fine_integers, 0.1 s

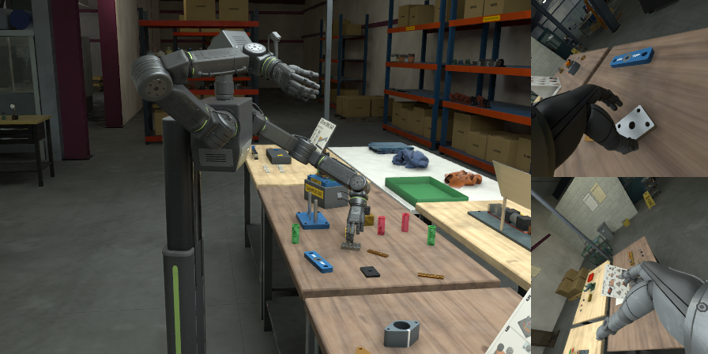R 381 -366 642, 96 14 -23, 6 -95 -30, 81, tips 13 -10 103, 18 89 104, 3 90 105, -11 90 102, -24 88 86. L 509 100 44, 0 1 -100, 15 99 1, 61, tips 13 -2 104, 20 -76 106, 5 -76 105, -8 -34 56, -18 -33 50. Base. Camera 444 -1782 714, -13 96 -23, 99 14 0
38118,-36628,64232,-22628,1958,-17422,8060,1252,-1037,10328,1776,8900,10427,330,8963,10528,-1055,8991,10218,-2363,8786,8575,50862,10017,4389,-2413,-31301,-89,6073,1274,-248,10435,1955,-7567,10550,543,-7595,10504,-835,-3359,5568,-1814,-3269,5008,0,0,0

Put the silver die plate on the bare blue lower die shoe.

38117,-36613,64238,-22631,1960,-17418,8060,1252,-1034,10329,1776,8898,10428,329,8961,10529,-1056,8989,10218,-2363,8785,8576,50769,10070,2323,-2276,-31300,41,6072,1287,-231,10412,1952,-7587,10549,538,-7591,10514,-843,-3398,5583,-1751,-3269,5027,4,-6,-1
